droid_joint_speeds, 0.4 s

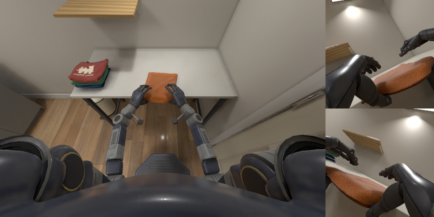R joints -7 -4 -1 84 123 -27 -115, 531 -38 19, 69 51 -52, 52 17 84, 95, tips 15 -10 124, 20 99 126, 4 103 125, -12 104 122, -27 101 104. L joints 21 -5 -16 85 109 -39 -104, 528 90 20, 68 -51 -52, -52 17 -84, 76, tips 15 -1 124, 21 -92 125, 4 -92 125, -13 -93 121, -28 -94 107. Torso joints 520. Base. Head 0 60. Camera 99 0 584, 50 0 -87, 0 -100 0

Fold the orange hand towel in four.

[-0.02, -0.09, 0.01, 0.18, -0.14, 0.06, 0.16, 0.00, 0.000, 0.000, 0.000, 0.000, 0.000, 0.000, 0.000, 0.000, 0.000, 0.000, 0.000, 0.000, 0.000, 0.000, 0.000, 0.00, -0.04, 0.02, 0.11, -0.10, 0.01, 0.11, 0.21, 0.000, 0.000, 0.000, 0.000, 0.000, 0.000, 0.000, 0.000, 0.000, 0.000, 0.000, 0.000, 0.000, 0.000, 0.000, 0.000, 0.000, 0.000, 0.000, 0.00, 0.00]
